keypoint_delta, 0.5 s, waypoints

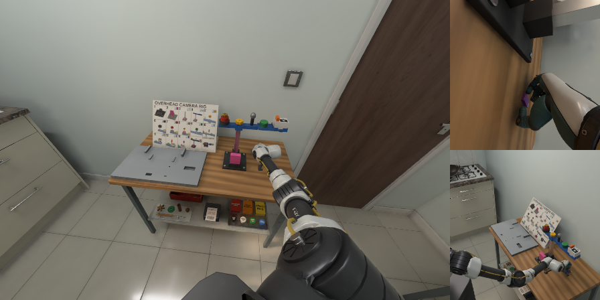R 264 645 739, 43 77 48, -75 1 66, 19, tips 16 24 107, 17 71 107, 6 44 75, -10 40 66, -21 39 60. Base. Head -41 36. Camera 645, 3 63 77, 100 -5 0

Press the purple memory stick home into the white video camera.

R499502500497500502504500496t501502500i500497501m500500500r500500500l500500500 E500500
